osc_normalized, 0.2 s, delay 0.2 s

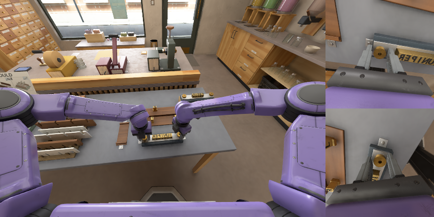R 427 -98 892, 0 0 -100, -85 -52 0, 38. L 408 100 891, 0 -1 -100, 9 -100 0, 38. Base. Camera 128 -1 1458, 66 -1 -75, -1 -100 0

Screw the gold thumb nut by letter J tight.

[0.000, 0.000, 0.000, 0.000, 0.000, 0.000, 0.53, 0.000, 0.000, 0.000, 0.000, 0.000, 0.000, 0.53, 0.000, 0.000, 0.000]
